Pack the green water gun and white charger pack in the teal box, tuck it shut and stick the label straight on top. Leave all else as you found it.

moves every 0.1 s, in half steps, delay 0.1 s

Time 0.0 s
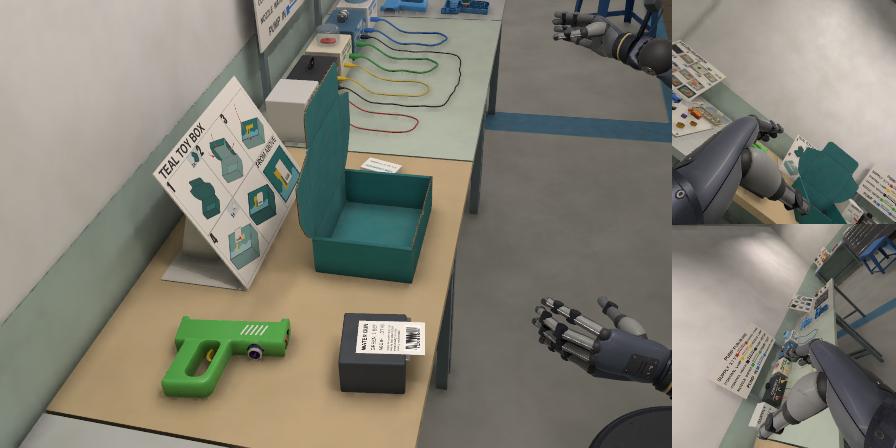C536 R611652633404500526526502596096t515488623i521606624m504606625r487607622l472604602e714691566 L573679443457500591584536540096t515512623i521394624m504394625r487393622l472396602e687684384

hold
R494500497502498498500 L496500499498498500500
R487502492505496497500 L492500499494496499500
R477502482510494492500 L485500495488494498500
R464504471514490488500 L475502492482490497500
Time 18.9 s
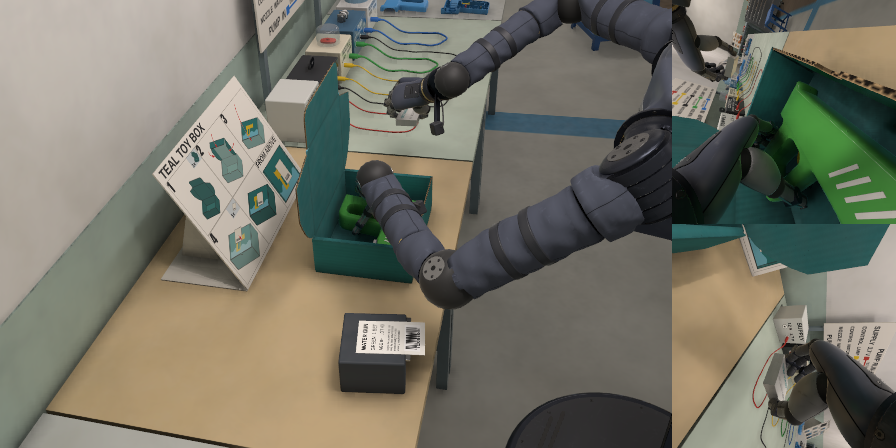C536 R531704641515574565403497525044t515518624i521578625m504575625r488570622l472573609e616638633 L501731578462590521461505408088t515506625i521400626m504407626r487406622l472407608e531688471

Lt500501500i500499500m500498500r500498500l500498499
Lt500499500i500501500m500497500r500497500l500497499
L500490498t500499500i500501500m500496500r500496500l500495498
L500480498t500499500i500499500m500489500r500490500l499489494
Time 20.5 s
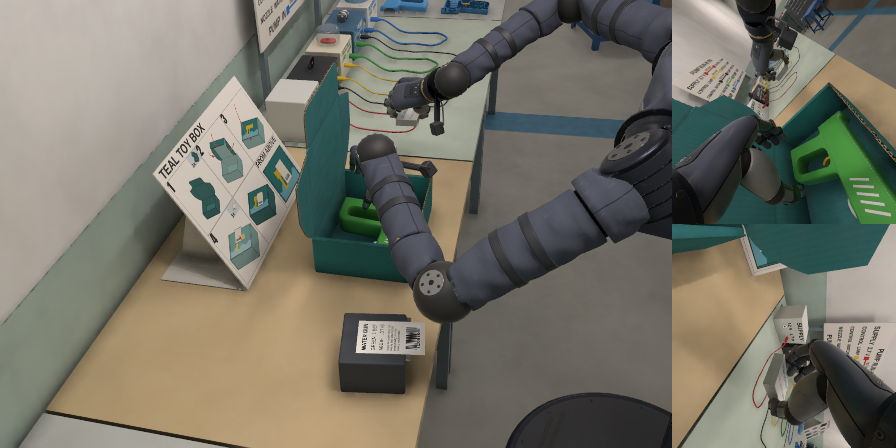C536 R531704640515574565403497525044t515518624i521578625m504575625r488570622l472573609e616638633 L503706566479595524487521403068t515495624i521412626m504413625r487411622l473419610e528683459

R493500470 L502490456511474473500t500489500i500511500m500512500r500512500l500504500
R486500451e470498485 L502490454513474474500t500490500i500511500m500512500r500512500l500504500
R480500429e457500476 L500488453513474474500t500491500i500507500m500505500r500507500l500504500
R475500412e445504466 L498488453510474475500t500497500i500506500m500505500r500506500
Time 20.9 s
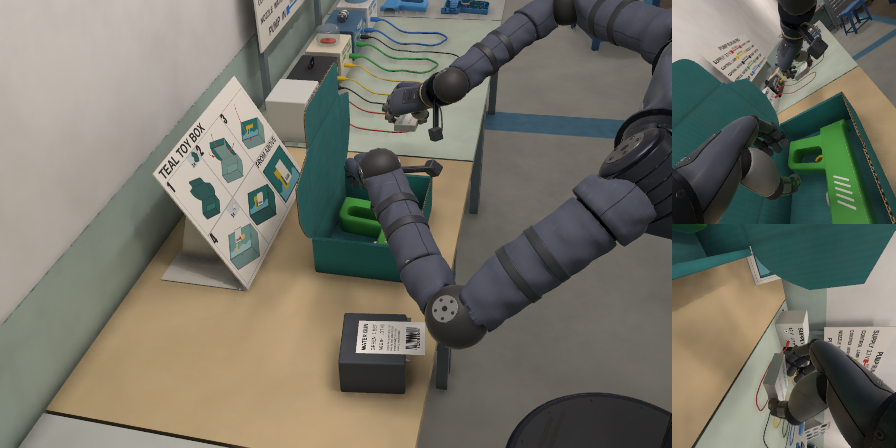C536 R529704633515574565403497525044t515518624i521578625m504575625r488570622l472573609e613638632 L504704557492595529510530405039t515481625i521426626m504428625r487426622l473426609e531686448

R475502402e438506459 L496488455510476475500t500497500i500504500
R473504400 L496488453510476475500m500501500
R473504402 L496490453511474473500t500491498i500505498m500502499
R473502402 L494486452511474473500t500498500i500501500m500501500
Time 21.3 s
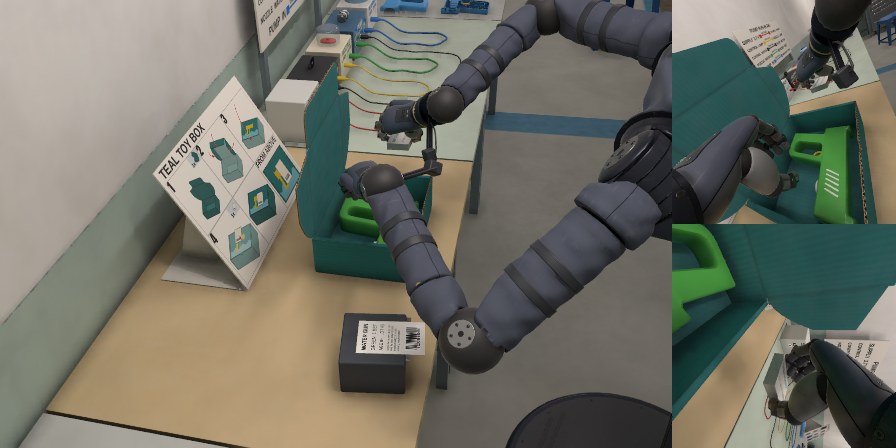C536 R523705612515574565403497525044t515518624i521578625m504575625r488570622l472573609e601640623 L504701547503593537533533412032t515477625i521431626m504430625r487430622l473428609e535688438

R475502400e443510441 L494488452511474473500i500499500m500501500
R473502400e444508435 L493490450510474475500m500499501
R473502402e445510429 L493490450512474476500m500499500
R475506402e452516428 L491490450513474474500
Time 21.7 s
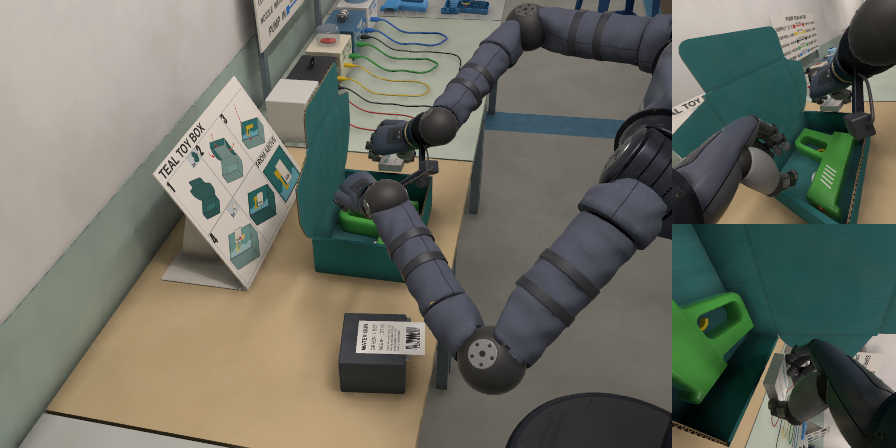C536 R517705591515574565403497525044t515518624i521578625m504575625r488570622l472573609e588642611 L503698537512588546556532424030t515475624i521431625m504431625r487430622l473428609e540687427

R477510411e458518430 L491490448511476473500
R479518425e468524438 L491490448510476475500
R485532447e484546454 L489492447510474475500
R491544468500500502500e497562471 L489492447511474473500
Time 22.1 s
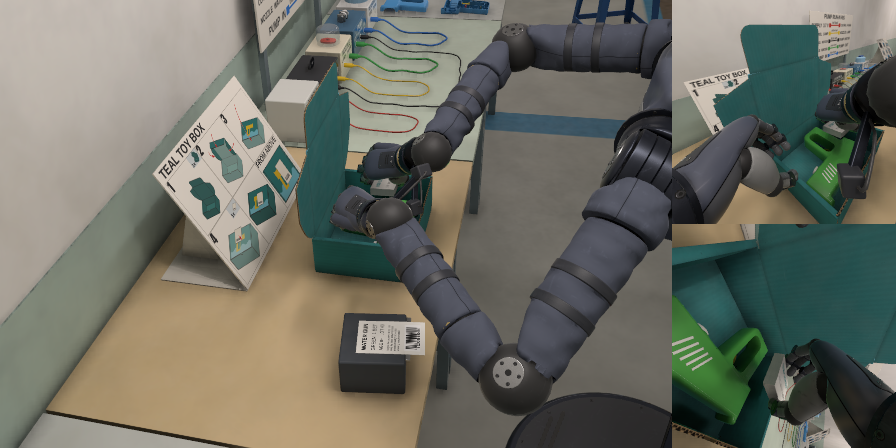C536 R512708573515574565403497526044t515518624i521578625m504575625r488570622l472573609e579646596 L501696526519581556575526439030t515475624i521431625m504430625r487430622l473428609e546685417

R496554487e505566483 L489492445511474473500
R500554498e510560490 L487494445510474475500
R502544500e510548492 L488494443510474475500
R502532500e507532493 L488494443510476475500
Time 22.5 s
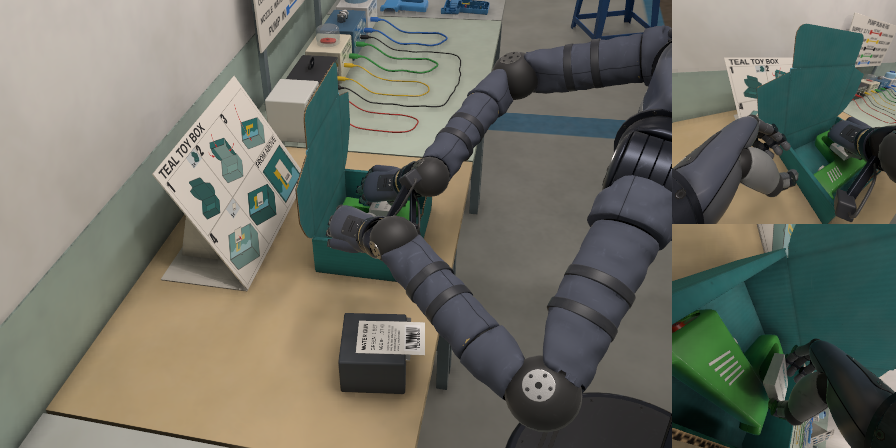C536 R512719571515574565403497526044t515518624i521578625m504575625r488570622l472573609e580659591 L498694514521572567589514456030t515475624i521431625m504430625r487430622l473428609e552682407

R500520500e505522495 L489496449510478477500
R500512500e507522497 L489496457509480481500
L493498468507486485500
L495500481504492491500
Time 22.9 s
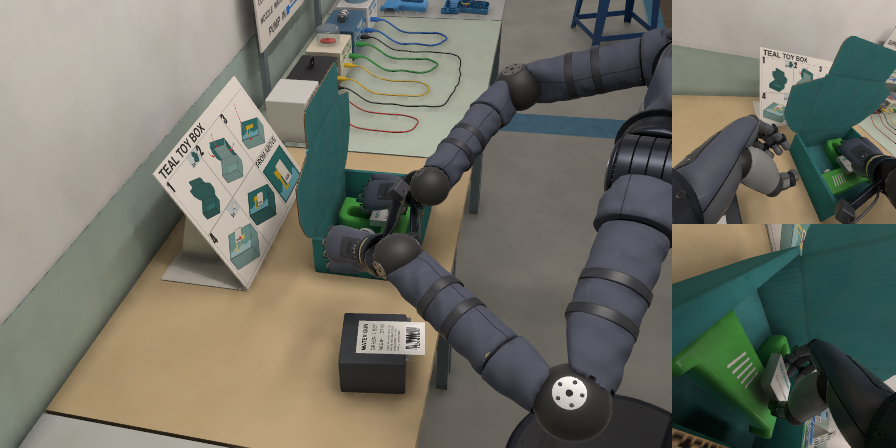C536 R512723570514574565403496526044t515518624i521578625m503575625r488570622l472573609e581665590 L496693504520563575596503472030t515475624i521431625m504430625r487430622l473428609e559678400

R500502502m502497500 L497500491501496496500
hold
hold
hold
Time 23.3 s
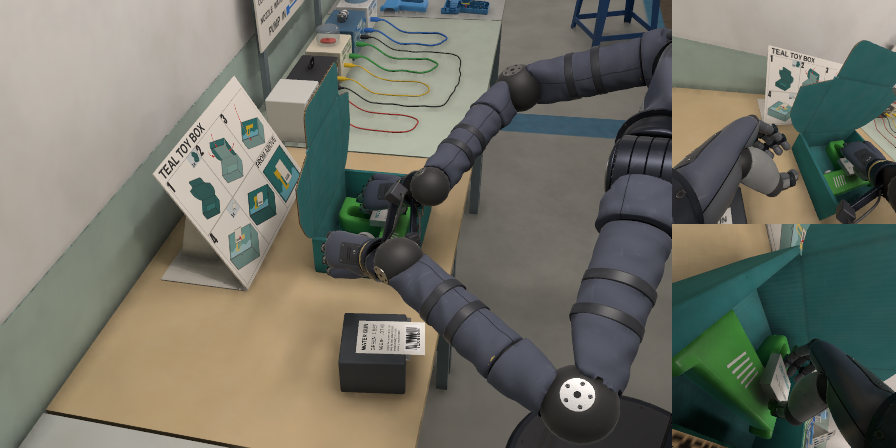C536 R512723571514574566403496526044t515518624i521578625m504575625r488570622l472573609e581666590 L496692503520562576597500474030t515475624i521431625m504430625r487430622l473428609e560677399

Rt500508499i499494499 L491492505t500499500r500501500l500501500
Rt500503500i500498500m500499500 L482482511i500501500m500501500
Rt500499500i500501500m500501500r500501500l500501500 L470470521
Rt500498500i500502500m500503500r500503500l500503500 L458456529
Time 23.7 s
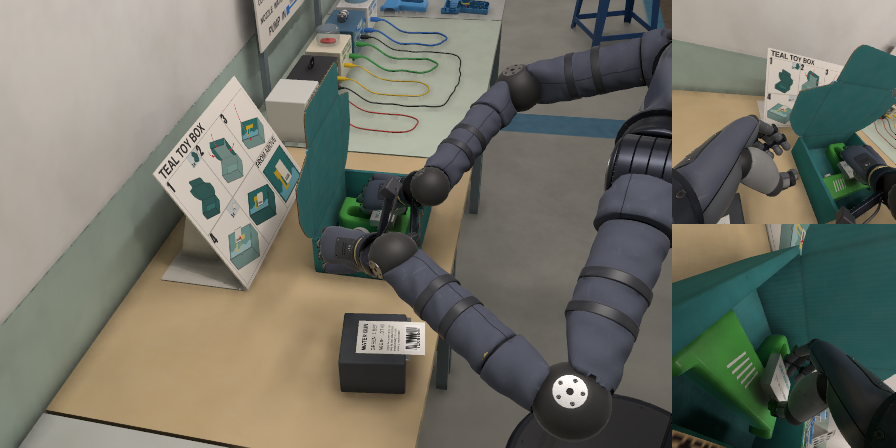C536 R512723570514574566403496526045t515517624i521578625m504575625r488570622l472573609e581666590 L493690504520562576597500474029t515475624i521431625m504431625r487431622l473429609e558677400

Rt500497500i500503500m500504500r500504500l500504500 L445444535
Rt500496500i500504500m500505500r500505500l500505500 L438436540
Rt500492500i500506500m500509500r500513500l501510500 L435434543
Ri500504500m500507501r500512500 L435434543
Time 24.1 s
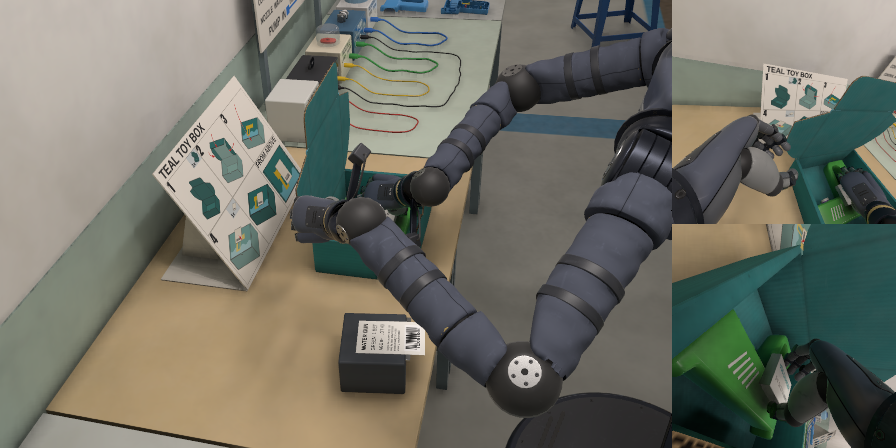C536 R512723571514574565403496526055t515512624i521584625m504581625r488578622l472580609e582666590 L479676513521562576597500474028t515475624i521432625m504431625r487431622l473429609e542676413

R502492500 L442442541
R502484500l500502500e503504505 L451454536
R500470500l500502500e505504507 L465468526
R500460500 L476478518
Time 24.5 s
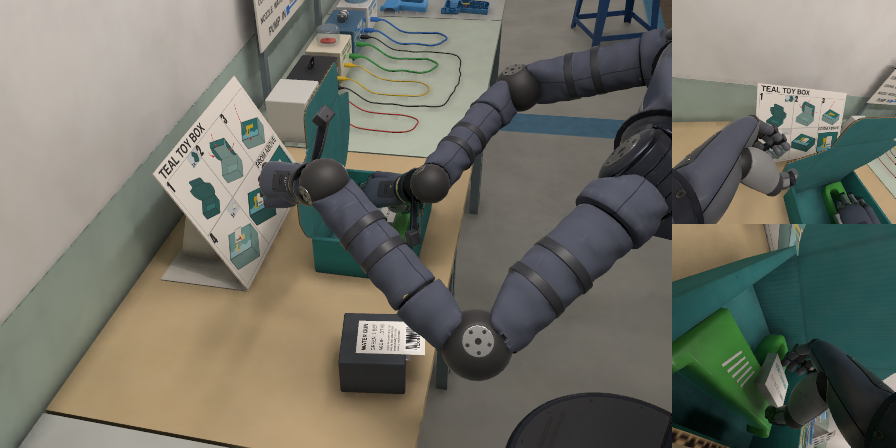C536 R512721571514574565403496526063t515508624i521585625m504586626r488586622l473586609e582666591 L469667520521562576597499474028t515475624i521432625m504431625r487431622l473429609e534675423

R501448504498500500500l500502500e499472518 L488490508
R503442509492500501500t500506500i500496500m500496500r500496500l500496500e499466526
R503446517485500503500t500513500i500488500m500488500r500488500l500488500e511472541
R504456525479500506500t500513500i500488500m500488500r500488500e522480551 L502498500500500500500
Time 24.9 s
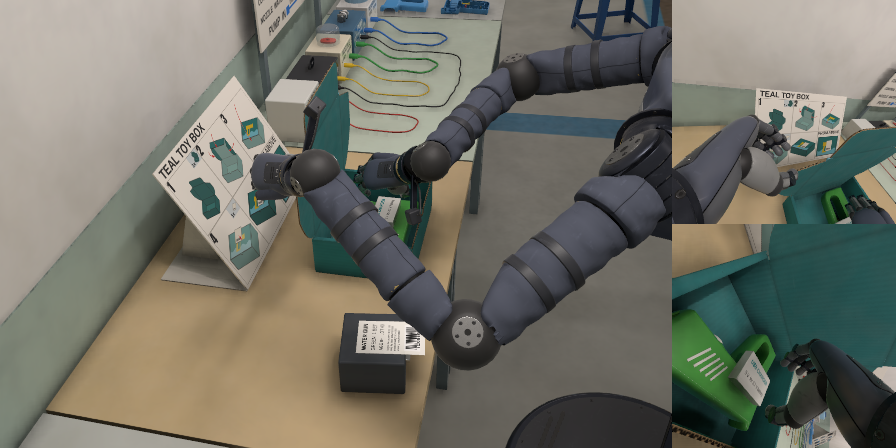C536 R512710572514577562403497525058t515510624i521583625m504584626r488584622l473585610e582662594 L467665522520562576597500474028t515475624i521432625m504431625r487431622l473429609e531674428

R504466535470500507500t500511500i500488500m500488500r500488500l499490499
R505470540466500508500t500501500i500499500m500499500r500494500
R507470540464500508500t501511498i500494499m500497499r500495500l500495500
R505468540464500508500t500502500i500497500m500496500r500498500 L500500500
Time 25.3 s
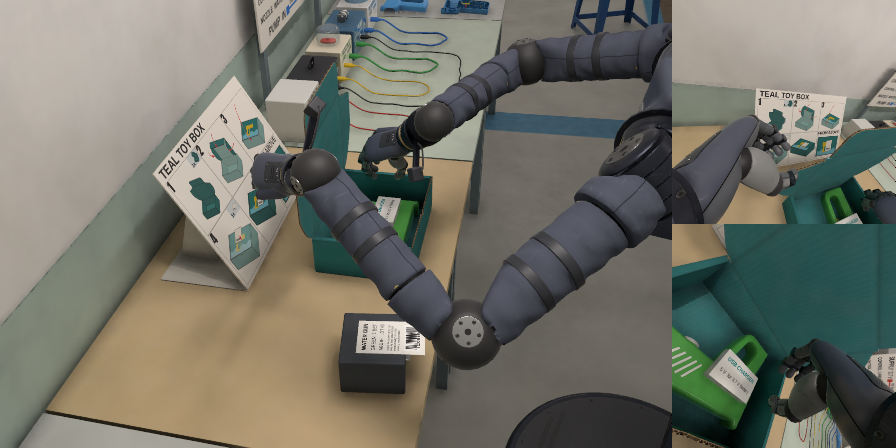C536 R513703579508591541403497526035t515522624i521572625m504573625r488570622l472572609e591659610 L467665522521562576597500474028t515475624i521432625m504431625r487431622l473429609e531674428

R506464538464500508500t500502500
R506460538464500510500t500505500i500497500m500498500
R503456539464500510500t501517496i500491498m500496498
R501456541464500508500t500499501i500501500m500500499
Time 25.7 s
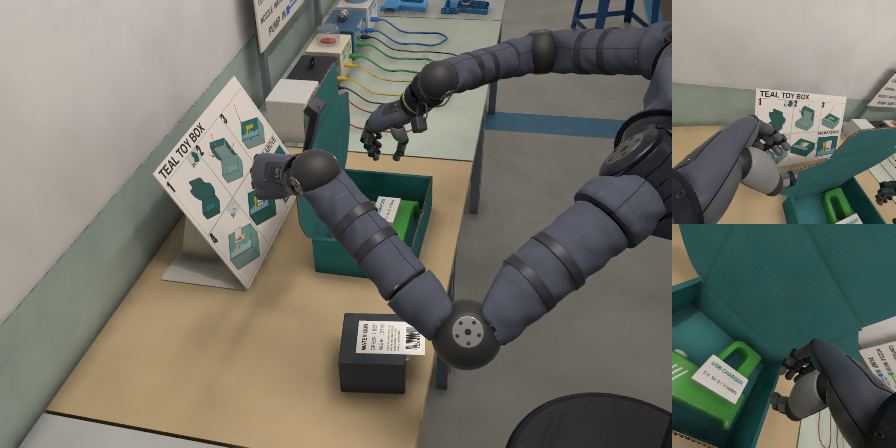C536 R514695586502599515404498527020t516531623i521565625m504568625r488569622l473570609e601659620 L467665522521562576597500474028t515475624i521432625m504431625r487431622l473429609e531674428

R496454544464498508500t499494501m500501500
R491454549464498510500i500505501m500502501
R488454557464500510500e534492526
R487454561464500510500e529492521
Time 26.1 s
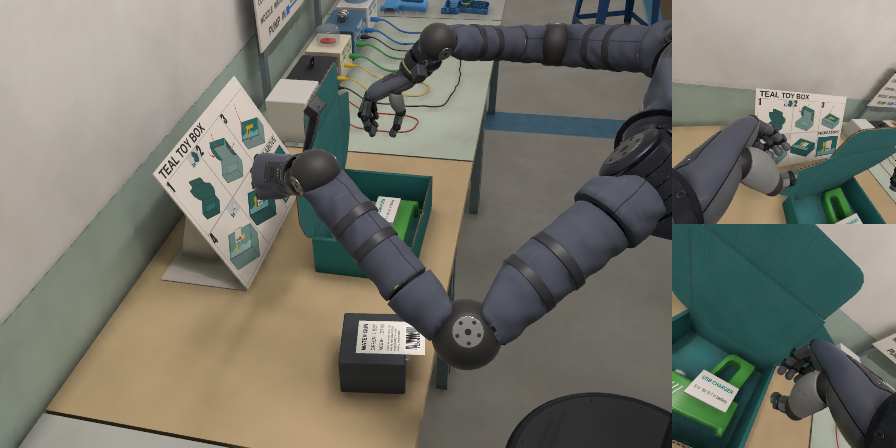C536 R512686594496600492403498526027t515526624i521568625m504569625r488569622l473570609e608659625 L467665522521562576597500474028t515475624i521432625m504431625r487431622l473429609e531674428

R485448562464500510500e522490516
R485446562464500508500
R483444562464500510500
R481446562464500510500
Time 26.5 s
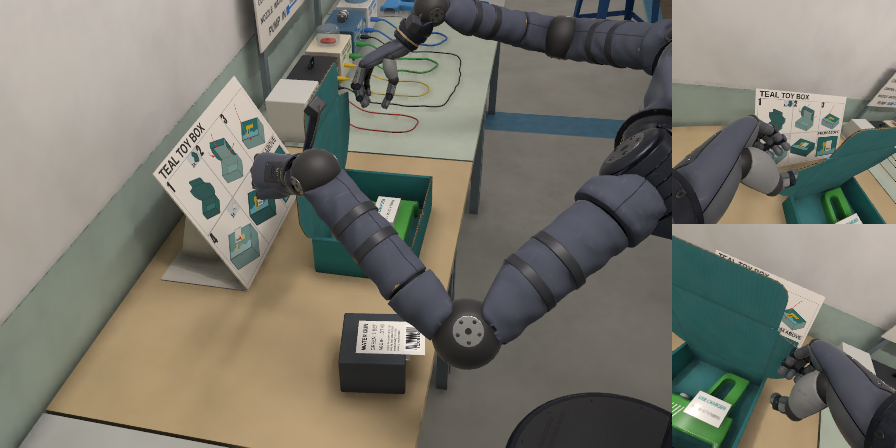C536 R508673608489592463404499526028t515526624i521568625m504569625r488569622l473570609e612656629 L467665522520562576597500474028t515475624i521432625m504431625r487431622l473429609e531674427

R478456557464500510500
R473466548466500508500
R465482538466500508500
R460492531466500510500
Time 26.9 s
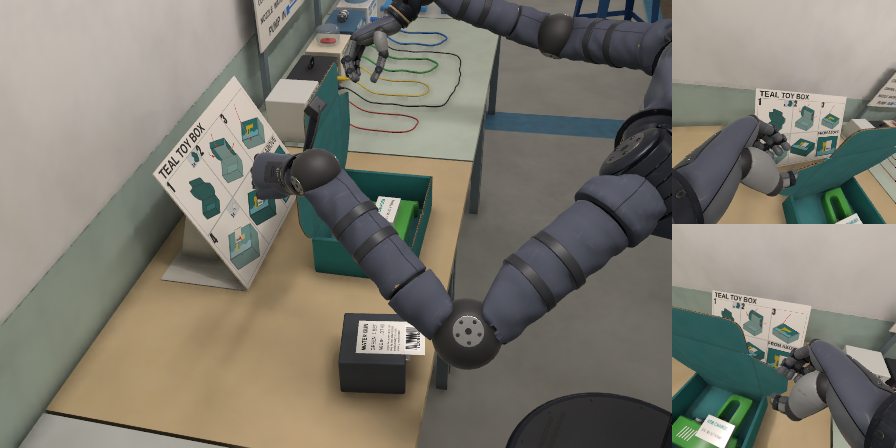C536 R503665617484580443403500526028t515526624i521568625m504569625r488569622l473570609e610655627 L467665522520562576597500474028t515475624i521432625m504431625r487431622l473429609e531674427

R461502526468500509500
R468504521472500507500
R477504514481500505500
R484502509489500502500
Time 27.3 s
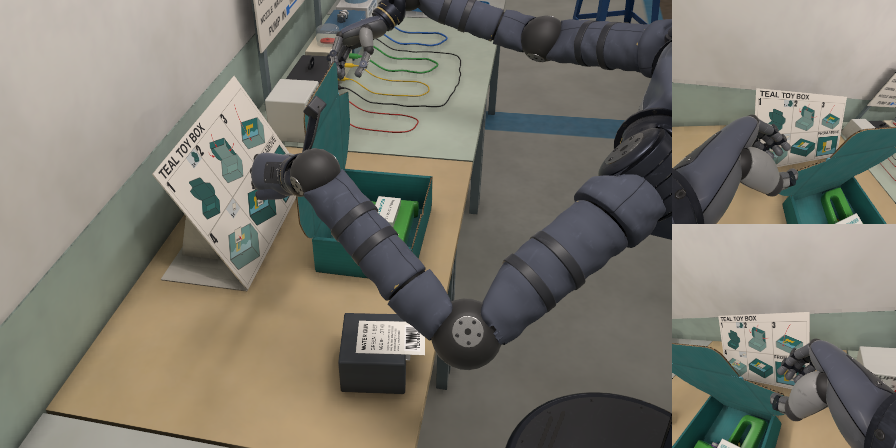C536 R495665621480564426403500525028t515526624i521568625m504569625r488569622l473570609e600653621 L467665522520562576597500474028t515475624i521432625m504431625r487431622l473429609e531674427

R493500505496500501500
R498500500
hold
hold
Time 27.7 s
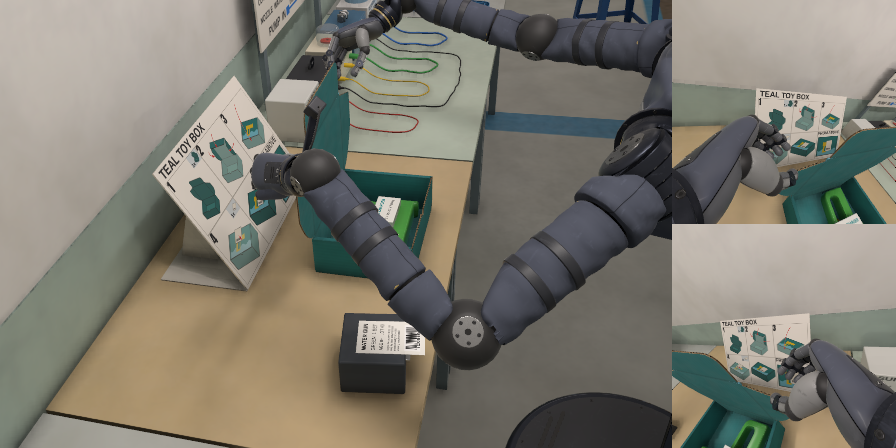C536 R494665622480562424403500525028t515526624i521568625m504569625r488569622l473570609e597651618 L467665522520562576597500474028t515475624i521432625m504431625r487431622l473429609e531674427

R501504496 L501504504
R498508489 L502508511
R495516481 L507516519
R493522472 L510522526
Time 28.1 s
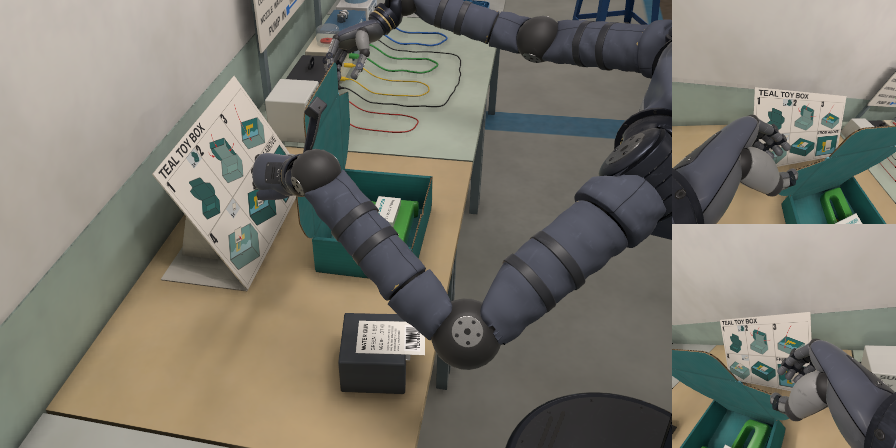C536 R493667620480562424403500525028t515526624i521568625m504569625r488569622l473570609e597653618 L468667524520562576597500474028t515475624i521432625m504431625r487431622l473429609e531675429

R494528466 L511528532
R492528464t500504500i500496500m500496500r500495500l500496500 L510528536t500496500i500504500m500504500r500505500l500504500
R492528466m500495500l500495500 L510526534t500495500i500505500m500505500r500506500l500505500
R493524470t500504500i500496500m500495500r500494500l500495500 L509524530t500495500i500505500m500505500r500506500l500505500
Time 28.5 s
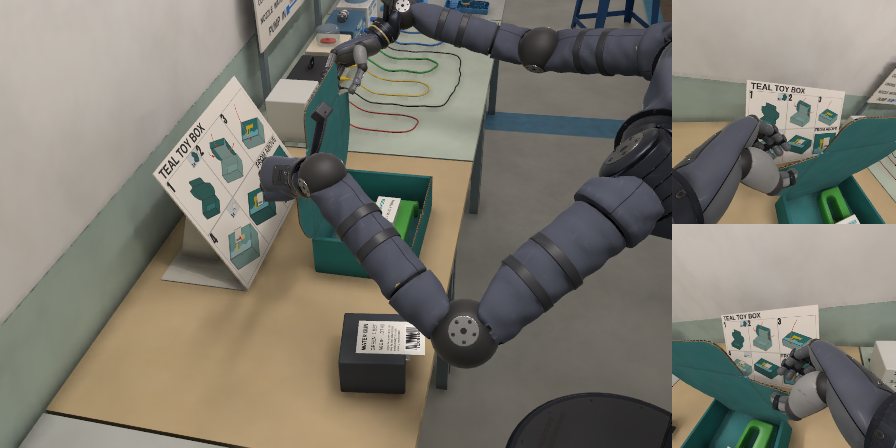C536 R492672613480562424403500525024t515527624i521566625m504567625r488567622l473568609e598658618 L470672530521562576597500474024t515473625i521433625m504433625r487434622l473431609e531678431

R494518477t500504500i500495500m500495500r500494500l500495500 L506520523t500495500i500505500m500505500r500506500l500505500
R497512483m500495500r500494500l500495500 L505512517t500496500i500505500m500505500r500506500l500505500
R498506489t500503500i500495500m500495500r500494500l500495500 L505506509t500495500i500505500m500505500r500506500l500505500
Rt500504500i500495500m500495500r500494500l500495500 L501504504t500495500i500505500m500505500r500506499l500505500
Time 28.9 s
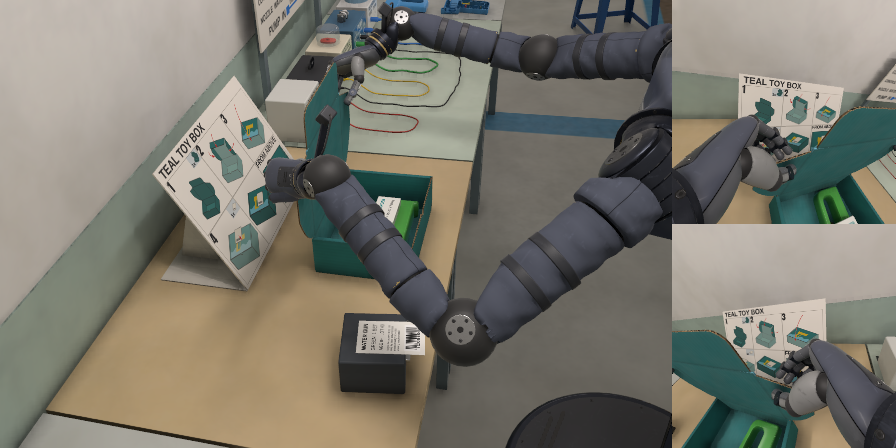C536 R491676609480562424403500525014t515532624i521561625m504560625r488559622l472562609e599662617 L471676535521562576597500474012t515467625i521440625m504440625r487441622l473438609e531680435

Ri500495500m500495500r500494500l500495500 Lt500495500i500505500m500505500r500506499l500505500
R500500500t500504500i500495500m500495500r500494500l500495500 L500500500t500495500i500505500m500505500r500505500l500505500
Rt500504500i500495500m500495500l500495500 Lt500495500i500506500m500505500l500505500
Rt500504500i500495500m500495500 Lt500498499i500502500m500500499r500501500l500505500
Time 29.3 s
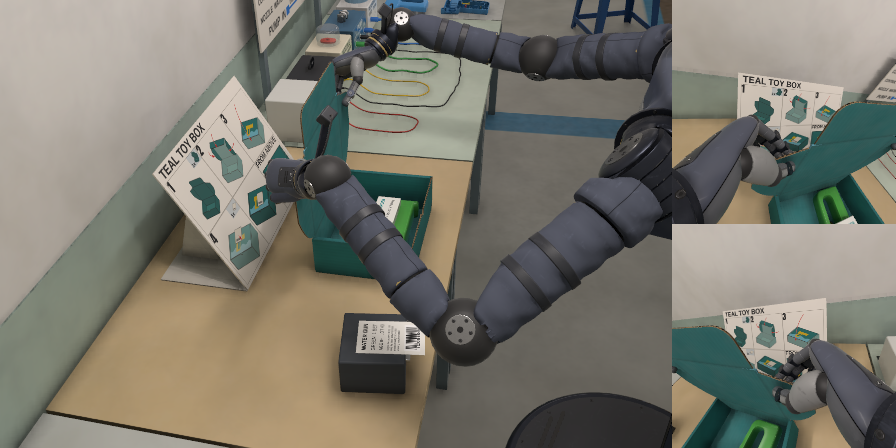C536 R491676609480562424403500525004t515536624i521555626m504554625r487552622l472556609e599662616 L471676535521562576597500474002t515462625i521446626m504446625r487447622l472444609e531680435

R500500500498502500500t500501500i500499500m500500499l500495500 L502500500500498500500t500492497i500503498m500500499r501502499
R502500498498504500500t501507498i500497499m500499499r500498499 L502500500500496500500t501485494i499506497m500502498r501503499
R505500497500510500500t501513495i500495497m500498498r500497499 L504500499500490500500t502482493i499508496m500503498
R509500497502518500500t502516493i499492496m500496498e534516524 L508500499500484500500r500503499
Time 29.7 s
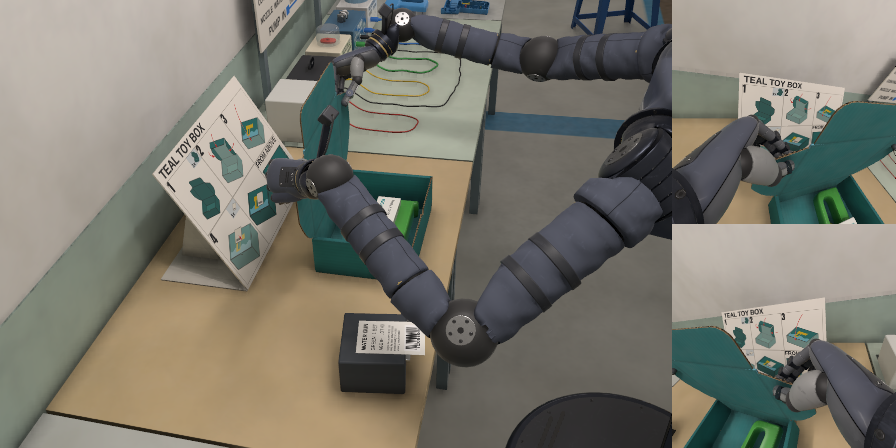C536 R491676609478561424404500528000t515537624i521552626m504553625r487551622l472551609e599663617 L471676535519562576597500476000t515461624i521447625m504446624r488448622l472448609e531681435

R513500496500526500500t502515494r501496498 L514500499500476500500m500503499r500504498l501501499
R516500493500532500500t501516495i499491497m500495499l501498499 L516500499500468500500
R516500491500536500500i500492497 L518500501500464500500
R516500489498538500500 L520500503500462498500
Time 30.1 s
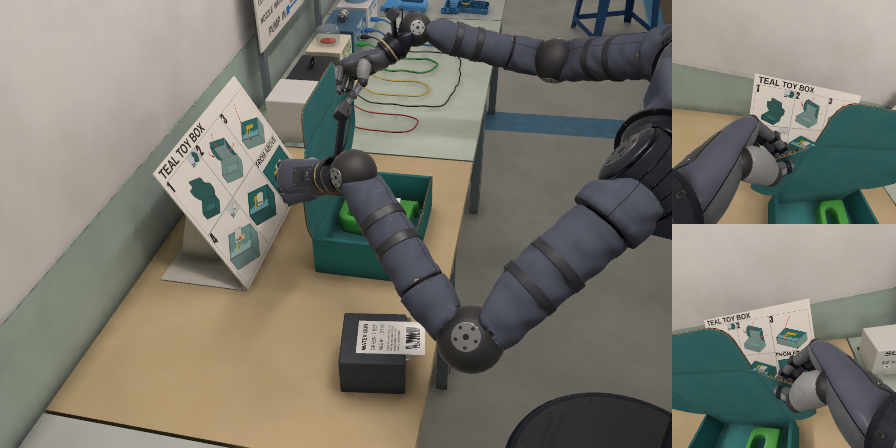C536 R493676608464562431411500546000t515538624i520551625m504551625r487551622l472550609e608667622 L473676535503562578600500495000t515460624i520447625m504447624r487448622l472448609e534683434

R515500484498538500500t502516494m501496498 L519500505500462498500
R513502482498538500500 L521500508500462498500
R512502478498538500500 L522500512500462500500
R508500475498538500500 L522500516500462500500
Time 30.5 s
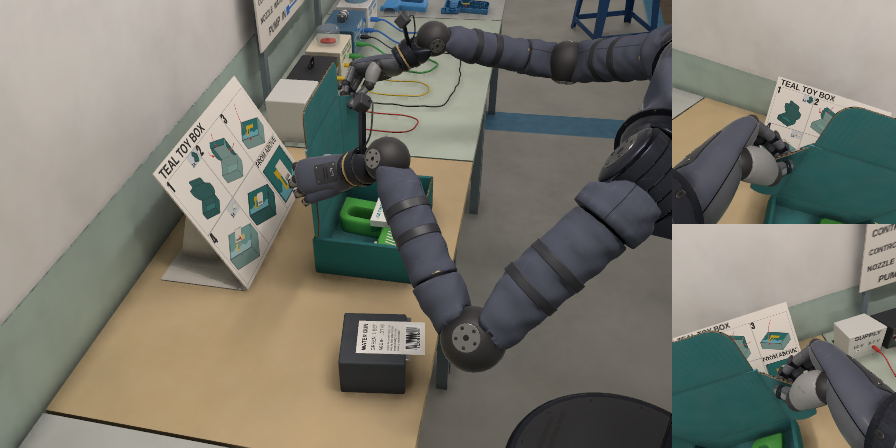C536 R496676606444562445430499571000t515539624i521552625m504552625r487551622l472550609e617671625 L476676535479562575596500527000t515460624i520447625m504447624r487448622l472448609e536690442

R505500470498538500500 L521500520502462498500t502485495m501504499
R504500466498538500500 L522500526502462498500i500509497l500499500
R500500464498536500500i499490496m500495497r500498499 L521500532500462500500
R497502461498536500500 L520502534500464500500i500512496m500505498r501502499e496506581
